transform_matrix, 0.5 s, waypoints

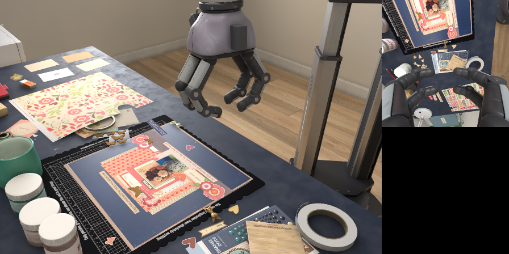R 804 -530 243, 11 7 -99, -54 84 0, 31, tips 18 -25 131, 18 22 131, -18 22 131, -18 -22 131. Camera 1282 -530 517, -84 -9 -54, -10 99 0
matrix: -0.834 -0.540 0.114 0.804 -0.535 0.842 0.071 -0.530 -0.134 -0.002 -0.991 0.243; gripper: 0.031; thumb: 0.018 -0.025 0.131; index: 0.018 0.022 0.131; middle: -0.018 0.022 0.131; ring: -0.018 -0.022 0.131

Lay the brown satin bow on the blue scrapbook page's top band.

matrix: -0.833 -0.541 0.115 0.806 -0.536 0.841 0.070 -0.530 -0.135 -0.003 -0.991 0.243; gripper: 0.025; thumb: 0.018 -0.021 0.131; index: 0.018 0.021 0.130; middle: -0.018 0.021 0.130; ring: -0.018 -0.021 0.130
